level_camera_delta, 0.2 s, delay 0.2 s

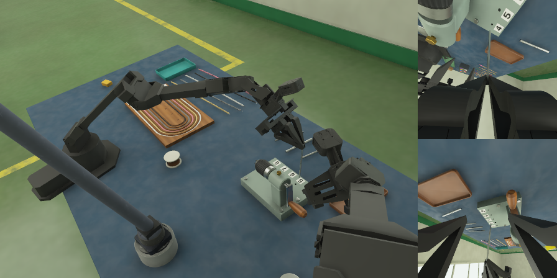R 164 643 553, -16 82 55, -96 1 -29, 60. L 134 597 675, 55 61 -57, 59 20 79, 3. Camera 1581, -10 62 77, 99 16 0

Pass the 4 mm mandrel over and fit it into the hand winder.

R500500500500500500499 L500512473515517483497
